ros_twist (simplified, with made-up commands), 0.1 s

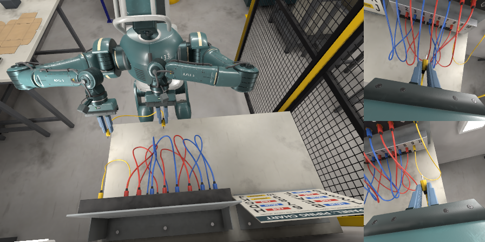R 404 -182 258, 50 1 -87, 2 -100 0, 14. L 380 39 259, 49 -1 -87, 0 -100 1, 14. Base. Camera 747 106 887, -49 1 -87, 6 100 -2

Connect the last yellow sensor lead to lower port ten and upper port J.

right_twist: {linear: {x: 0.000, y: 0.000, z: 0.000}, angular: {x: 0.00, y: 0.00, z: 0.00}}
right_gripper: {position: 0.000}
left_twist: {linear: {x: 0.000, y: 0.000, z: 0.000}, angular: {x: 0.00, y: 0.00, z: 0.00}}
left_gripper: {position: 0.000}
cmd_vel: {linear: {x: 0.006, y: -0.075}, angular: {z: 0.00}}
